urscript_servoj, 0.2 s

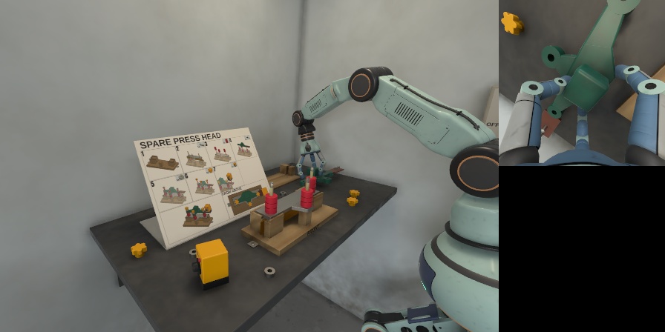R joints 34 45 65 2 81 -16, 422 -321 51, -32 14 -94, 89 -31 -35, 67, tips 0 -24 146, 51 31 147, -35 21 146. Torso joints 188. Base. Camera 210 729 391, 44 -85 -29, -89 -46 1
servoj([0.5987, 0.7869, 1.1353, 0.0332, 1.4123, -0.2820])
rq_move(134)
set_thumb([0.000, -0.024, 0.146])
set_index([0.051, 0.031, 0.147])
set_middle([-0.035, 0.021, 0.146])
set_torso([0.188])
set_base([0.000, 0.000, 0.0000])

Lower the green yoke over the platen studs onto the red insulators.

servoj([0.5878, 0.7221, 1.1330, 0.0348, 1.4886, -0.2609])
rq_move(161)
set_thumb([0.000, 0.002, 0.131])
set_index([0.011, 0.004, 0.137])
set_middle([-0.002, -0.001, 0.131])
set_base([0.000, 0.000, 0.0001])
